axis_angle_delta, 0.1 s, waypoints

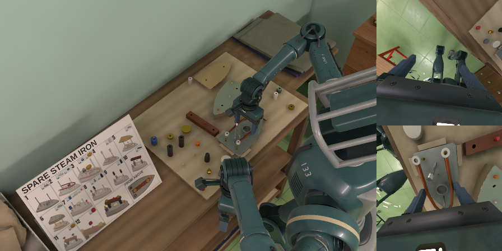R 336 -262 83, -1 0 -100, 89 -45 -1, 69. L 300 186 265, 0 0 -100, 0 -100 0, 110. Base. Camera 245 739 1361, 18 -58 -79, -95 -31 0

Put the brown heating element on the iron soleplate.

right position: 0.1 0.0 -1.6; rotation: 0.08 -0.82 -0.56 0.3; gripper: 6.5
left position: 0.0 0.0 0.0
base: 0.0 0.0 0.0
